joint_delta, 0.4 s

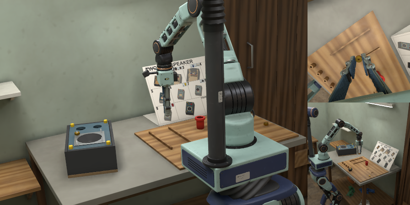R joints 12 35 14 95 -10 52 -66, 557 -15 139, 1 0 -100, 95 -30 1, 21. Torso joints 355. Base. Camera -1165 812 796, 87 -39 -31, -43 -90 -7

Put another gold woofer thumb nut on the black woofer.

R454482597521445520313487 B500500500
